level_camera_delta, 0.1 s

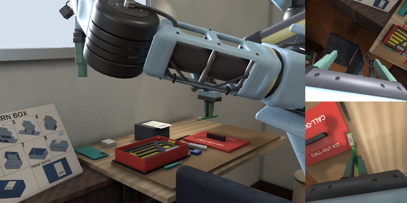R 263 342 1453, 0 100 1, -58 -1 81, 12. L -122 63 740, -1 100 0, 51 0 86, 110. Base. Camera 438, 0 19 98, 100 1 0

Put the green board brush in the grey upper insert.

R468500464500498500497 L500500500 B500500500
